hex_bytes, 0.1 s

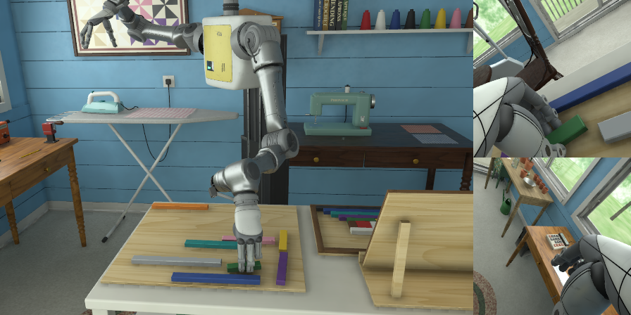R -571 57 1717, 0 100 0, -84 0 -54, 104, tips 9 -10 133, 25 112 135, 7 113 135, -11 113 131. L 10 579 883, 0 100 0, -13 0 99, 19, tips 16 -33 134, 25 -68 135, 6 -68 135, -11 -44 70. Base. Camera 604, -1 31 95, 100 2 0

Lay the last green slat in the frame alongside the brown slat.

8008008008008008000008008008008008008008008008008008008007FD7FB7A38007FE80EF588017F37FF7FE8127F480280D7FF800800800800800800
